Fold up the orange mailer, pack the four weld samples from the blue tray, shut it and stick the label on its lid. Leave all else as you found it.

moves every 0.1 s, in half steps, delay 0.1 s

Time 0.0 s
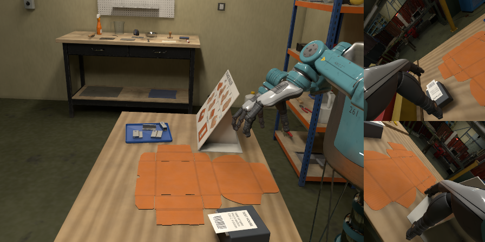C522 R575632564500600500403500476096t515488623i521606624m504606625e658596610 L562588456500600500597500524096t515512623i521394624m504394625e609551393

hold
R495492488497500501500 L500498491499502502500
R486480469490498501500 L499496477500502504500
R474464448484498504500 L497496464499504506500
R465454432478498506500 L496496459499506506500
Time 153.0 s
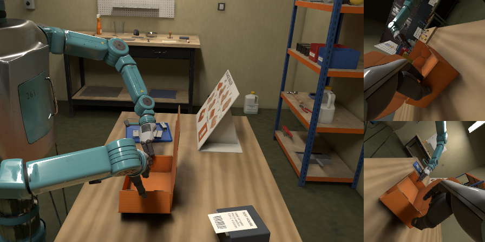C522 R480629442525593526498474597037t515511625i515581626m506543575e404590387 L478652522526594476496526597000t515464624i517446626m507456563e433568601

R498536467507500499500t500501500
R499540486506500501500t500509499i500490499m500500498
R499544497504500500500t500499500i500499500m500500499
R501542503505498499500t500501500i500502500m500500501
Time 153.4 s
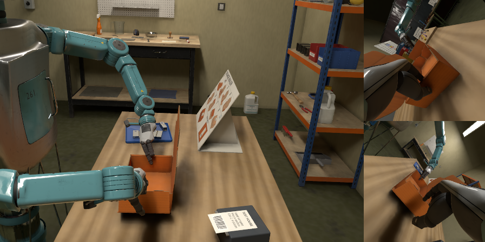C522 R480636437524592531498469595028t515516624i515575625m506544574e403593389 L478652522526594476496526597000t515464624i517446626m507456563e433568601

R500534512507498499500t500498500m500500501
R500522521509498500500
R500512528510498499500
R501504531513496498500
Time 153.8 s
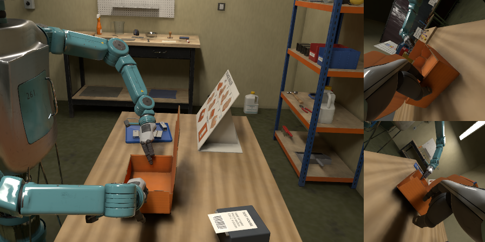C522 R480643440524590536496463593032t515515624i515579626m506543574e404597393 L478652522526594476496526597000t515464624i517446626m507456563e433568601

R500502532516496500500
R502504533516496500500
R501504535517496498500
R500502537519496499500
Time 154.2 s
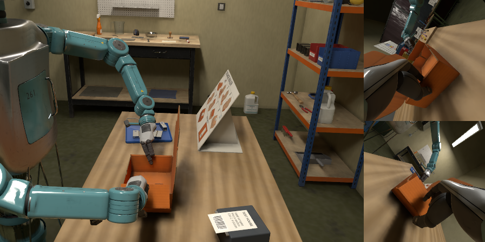C522 R480643447524585547493453588032t515515624i515579626m506543574e405600398 L478652522526594476496526597000t515464624i517447626m507456563e433568601

R500502541519496499500
R501504542517496498500 Lt505472488m500499499
R501506539516496500500
R500506537514496499500i499501500
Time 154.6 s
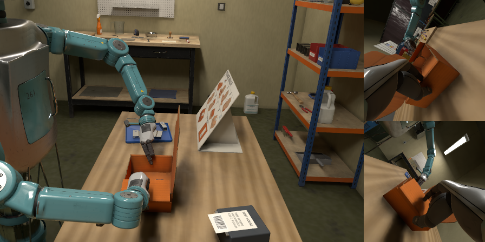C522 R480643456523578559490442581032t515515624i515579626m506543574e407604404 L478652522526594476496526597000t515465624i517447626m507455563e433568601

R501508531512496500500
R501512523509498500500
hold
R500504504
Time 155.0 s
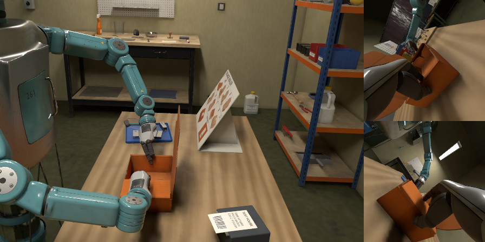C522 R480645462522572565489435575033t515514624i514580626m506543574e409605409 L478652522526594476496526597000t515465624i517447626m507455562e433568601

Ri501500499
hold
Ri501499500
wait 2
R493504508i500494500e496500495
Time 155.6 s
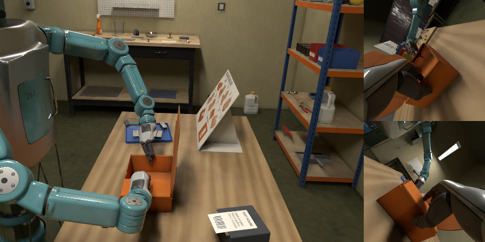C522 R480645462522573565489435575034t515514624i515580625m506543574e409605409 L478652522526594476496526597000t515465624i517447626m507455562e433568601

R487506515i500489500e490504494
R489504519498500499500t501500500i500488500
R495502518t501508500i501497500m500500499
R499500513496500500500t501510499m500500498
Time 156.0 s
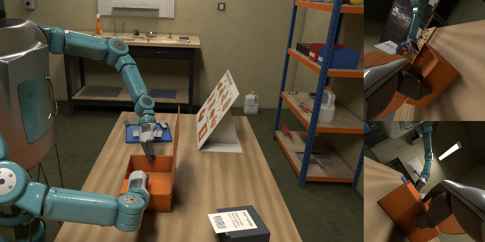C522 R478646465522573565488436576030t514513624i515572626m506543574e407606408 L478652522526594476496526597000t515465624i517447626m507455562e433568601

R500502512t501513499i500498499m500500497
R501502505497500501500t501509499i500496499
R502502501i500495499
R501500498m500500499
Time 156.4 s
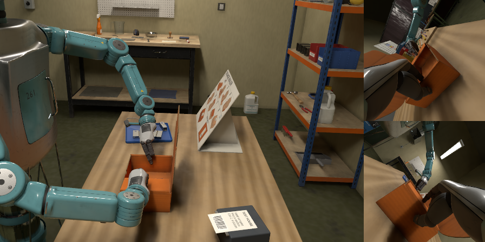C522 R478646466522575563489438578025t515518624i515572625m506543571e407606408 L478652522526594476496525597000t515465624i517447626m507455562e433568601

R501500498
R501502498t501507500i501496500 Lt506471487
hold
R501502498i500495499
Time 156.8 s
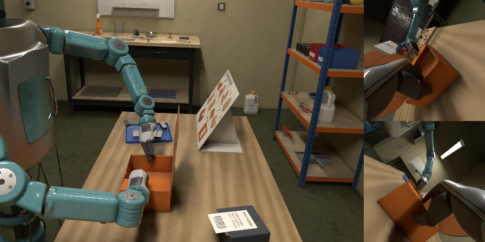C522 R478646466522575563489438578022t515520624i516571625m506543571e408606408 L478652522526594476496525597000t515465624i517447626m507455562e433568601

R501502498t501506499
R501504498t500507499i500494499
R501504498t500507499
hold
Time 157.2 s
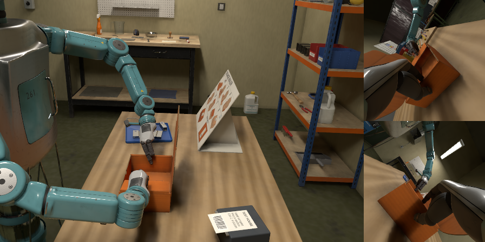C522 R478647465522575563489438578019t515522624i515569625m506543571e408606408 L478652522526594476496525597000t515465624i517447626m507455562e433568601

hold
Rt501506499i501495499
hold
hold
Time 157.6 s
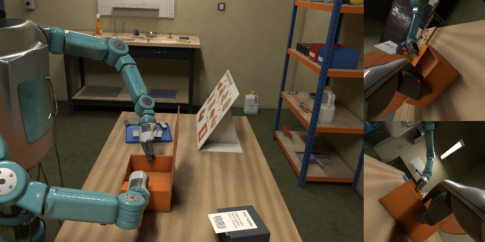C522 R478647465522575563489438578018t515523624i515569625m506543571e408606408 L478652522526594476496525597000t515465624i517447626m507455562e433568601

hold
R497508510486506501500
R493514517471512502500
R493516517467512502500
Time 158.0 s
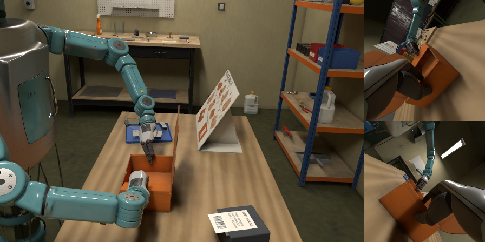C522 R478648465523579557491444582016t514524624i516567624m506543571e405606405 L478652522526594476496525597000t515465624i517447626m507455562e433568601

R496520516471508502500
R498520515476506502500i500498500 Li505528486
R498518512483504502500t504505499
R499512511490502501500t504506499m500500499
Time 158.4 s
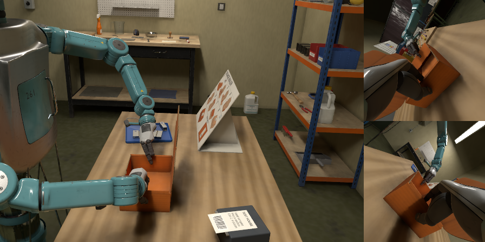C522 R478650467526589538497461592017t513523624i516566624m506543570e405604402 L478652522526594477496525597000t515465624i517447626m507455562e433568601

R498510508i500499500
hold
Rt504508499i500498500
Rt504509499
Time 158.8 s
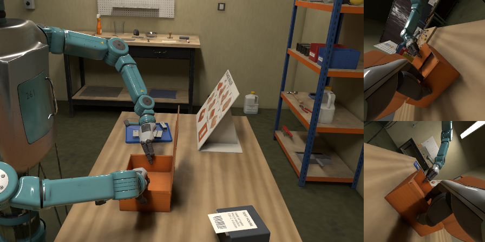C522 R478651467526590535498464593017t514523624i516566624m506543570e405604402 L478652522526594477496525597000t515465624i517447626m507455562e433568601

hold
R498512508503498502500
hold
R497512505
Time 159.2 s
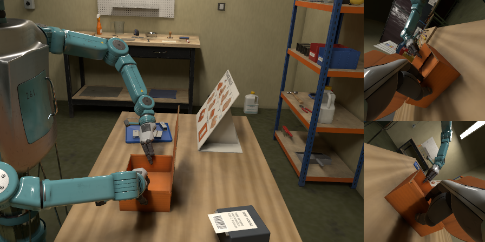C522 R478651467526590536497463593017t514523624i516566625m506544569e405604402 L478652522526594477496525597000t515465624i517447626m507455562e433568601

R498512503
hold
R497512501t505509499
hold
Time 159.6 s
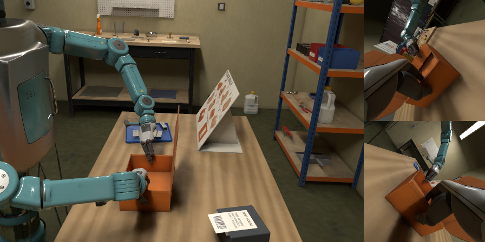C522 R478651467526590536497463593016t514524624i516566625m506544569e405604402 L478652522526594477496525597000t515465624i517447626m507455562e433568601

R497510501t504508499
R498510499t504507499i500497499
R498510499
R497510498502500501500
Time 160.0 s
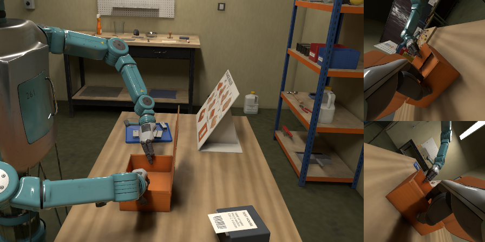C522 R478651466525590536497463593015t515525624i516566625m506544569e405604402 L478652522526594477496525597000t515465624i517447626m507455562e433568601

R498510496
hold
R498510496
hold
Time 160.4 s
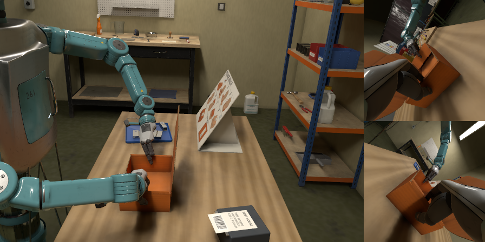C522 R478651466526589537497463593015t515526624i516566624m506544569e405604402 L478652522526594477496525597000t515465624i517447626m507455562e433568601

R498510496
R497510494t503506499i500496499
hold
R497510494
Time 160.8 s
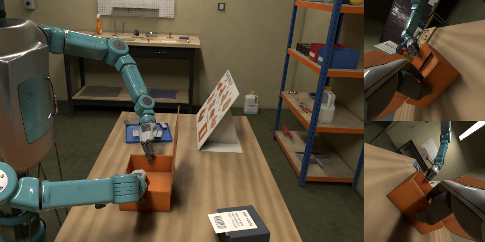C522 R478651465526589537497463593014t516526624i515567624m506544569e405604402 L478652522526594476496525597000t515465624i517447626m507455562e433568601

hold
R499510495i501495499
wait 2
R497512498
R497514501499502502500
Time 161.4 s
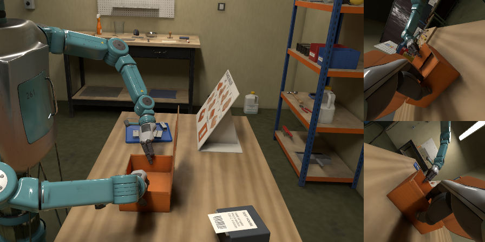C522 R478651465526589537497463593014t516527624i516567625m506544568e405604402 L478652522526594476496526597000t515465624i517447626m507455562e433568601

R496518502492504502500e503496495
R495520504485504503500
R495520504482504504500
R495520504479506504500t502505499
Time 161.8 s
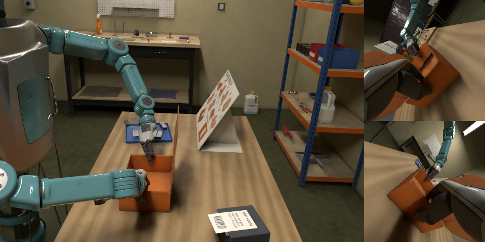C522 R478652465526592528500471596012t516527623i516565624m506544567e406602400 L478652522526594476496525597000t515465624i517447626m507455562e434568601

R496520502477506503500t502506499i500496500 Lt507470487
R496520502477506503500t502507499i500496500m500500503
R495520501479504504500t502508498i500495499m500500503
R495518501484504504500t502509498i500493498
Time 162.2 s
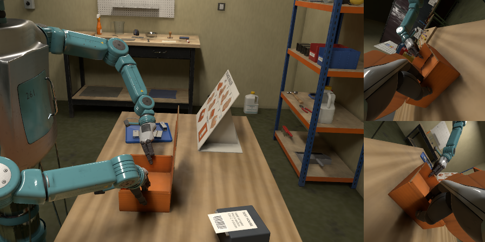C522 R478652465526596512504486599008t516530623i516563624m506543565e408599399 L478652522526594476496525597000t516465624i517447626m507455562e434568601

R495518501t502510498i501492498m500500503
R495518501496500502500t502510498i501491498
Rt503512497i502490497m500501503
Rt503514496i502489497m500501502
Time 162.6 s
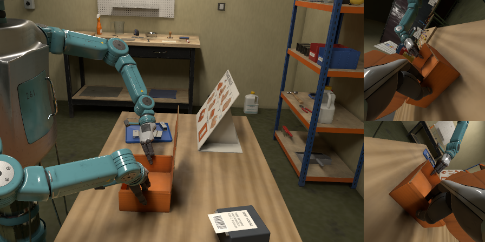C522 R478653465526596509505490599007t516530623i516561624m506543565e409599399 L478652522526594476496525597000t516465624i517447626m507455562e434568601

Rt503515496i502488497
R496516500t503516495i502488496
R495508497503500502500t503517495i502487496m500500502
R496500495509498500500
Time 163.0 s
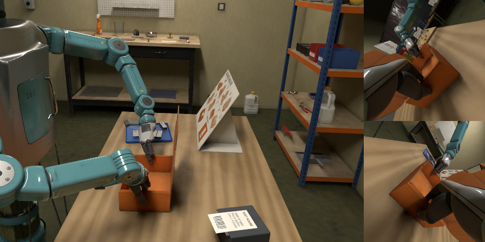C522 R478652465525596509505489599007t516531623i516560624m506544565e409599399 L478652522526594476496526597000t516465624i517447626m507455562e434568601

R495500493521494500500t503520494i502484495m500500501
R496502491531492499500t503521493i502482493
R499504490533492498500t503522492i503480492m500500499
R500510491531492497500
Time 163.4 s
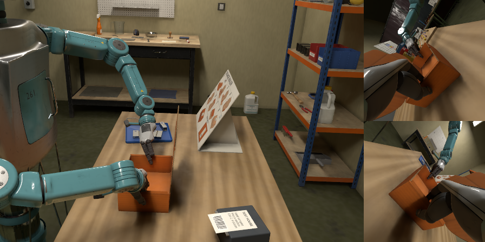C522 R478652464525593528500471596005t516533623i515561625m506545565e405601399 L478652522526594476496526597000t516465624i517447626m507455562e434568601

R501516494522496498500t503523492i504478491
R500520496t503523491i505477490
R501526498497502501500t503524491i505475489m500499500
R497530501492502502500i500473487m500499499
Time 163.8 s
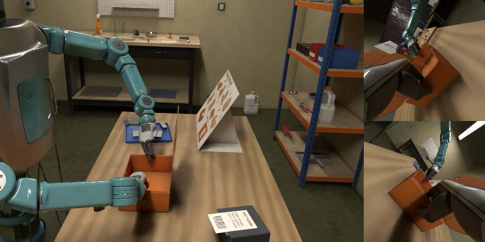C522 R478652464527589536498463593003t519535623i526560625m506546564e405603401 L478652522526594476496525597000t516465624i517447626m507455562e434568601

R494532503486502504500t499524490i494476488
R497532505482502504500t501524490i502474488
R497532505477504503500
R497530505477506503500
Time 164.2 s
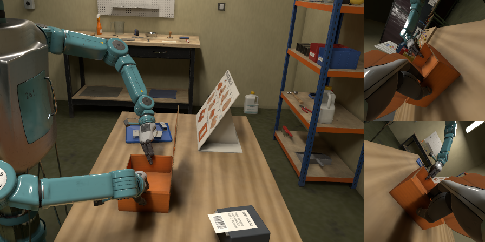C522 R478653464526593525501474597001t517536622i517557624m506546561e406601399 L478652522526594476496525597000t516465624i517447626m507455562e434568601

R498530503477506503500e510490499
R498526503481504501500e510492499
R498516503488502500500
R497506501497500501500
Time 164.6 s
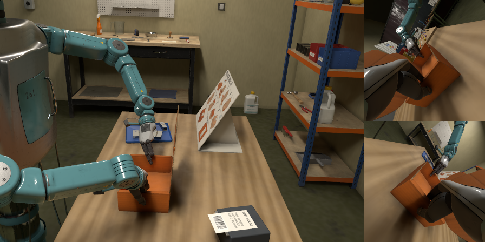C522 R478653464525596512504487599000t516536622i517554623m506545561e408598398 L478652522526594476496526597000t516465624i517447626m507455562e434568601

R498502499513496501500
R499500497523494499500
R501500498519496499500
R501500498
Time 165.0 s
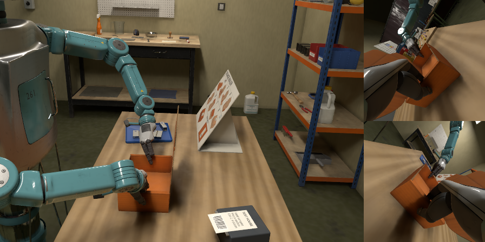C522 R478653464525594523501476597000t515536623i517555623m506546563e406600398 L478652522526594476496525597000t516465624i517447626m507455562e434568601

R500500500503500499500
hold
hold
hold
hold
hold
R499500502
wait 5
R496500500503502499500t502518493i502485493m500500499
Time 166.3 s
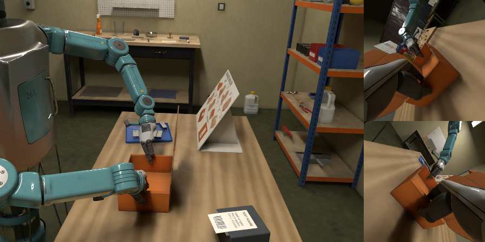C522 R478653464525594523501476597000t516536623i517555624m506545563e406600398 L478652522526594476496525597000t516465624i517447626m507455562e434568601

R494502499t502514495i502489495
R494510499t502511496i502492496
R498518499500500500500t502509497i501493497
R498526499496502500500t502507498i501494498
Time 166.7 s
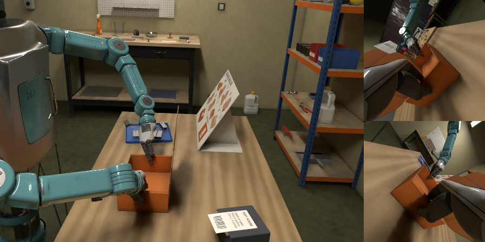C522 R477653464526594524502475597000t515536622i517556624m506546562e405600398 L478652522526594476496525597000t516465624i517447626m507455562e434568601

R497530501492502502500i500495498
R497534501489502503500t501506499i501496499
R497536501486502504500i500497499
R497536501481504505500t500506499i500498499
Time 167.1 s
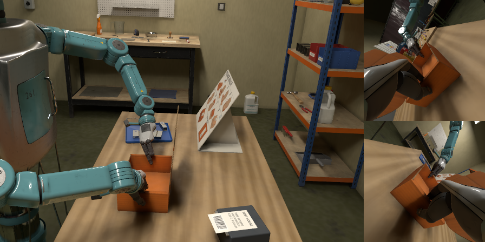C522 R477653464527595518504480598001t515534623i517555623m506546560e406599398 L478652522526594476496525597000t515465624i517447626m507455562e434568601

R497534501481504505500
R497530501482504504500i500499499
R497530501484504504500t501506499
hold
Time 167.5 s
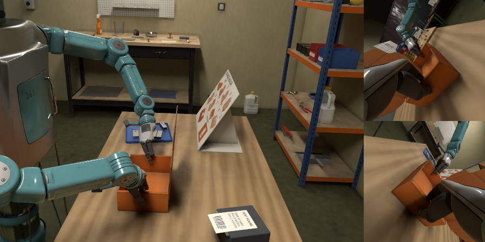C522 R477654464526596506507492599001t515534623i516555623m506545559e408598398 L478652522526594476496525597000t515465624i517447626m507455562e434568601

R497528498
Ri500499500
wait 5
R497524498t500503499i500499500m500500502
R497522498t500499500i500499500m500500501
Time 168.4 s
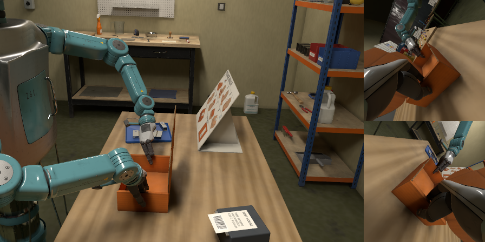C522 R477654464526597503508494600002t515534624i516555623m506545558e409598398 L478652522526594476496526597000t515465624i517447626m507455562e434568601

R497518498i500501500
R496512495t500499500i500502500m500500501
R496506495502498501500t500499500i500503500
R498500496507498499500t500497500i499504500m500500502
